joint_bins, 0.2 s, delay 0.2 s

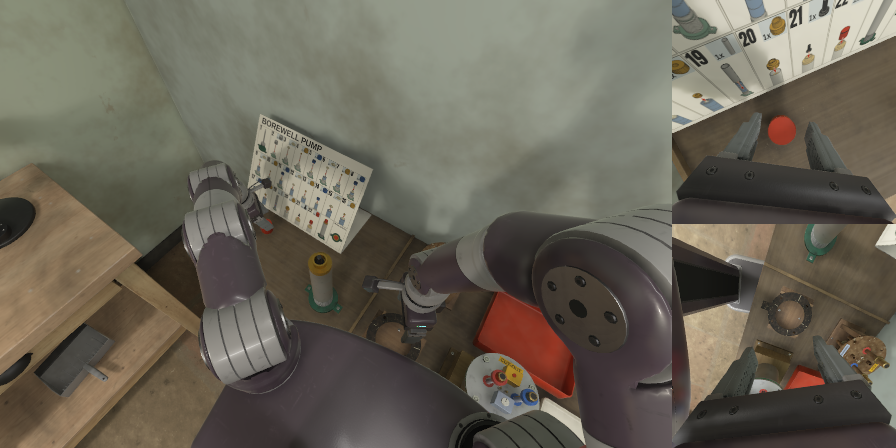R joints -41 -3 41 120 0 21 109, 249 -23 293, 0 0 -100, 92 38 0, 78. L joints 46 81 17 43 30 43 66, 465 499 62, 24 -24 -94, -71 -71 0, 62. Torso joints 832. Base. Head 24 56. Camera 7 31 936, 51 23 -83, 41 -91 0

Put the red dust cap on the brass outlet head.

128 128 128 128 128 128 128 212 128 130 127 127 128 128 128 167 128 128 128 128 128 128
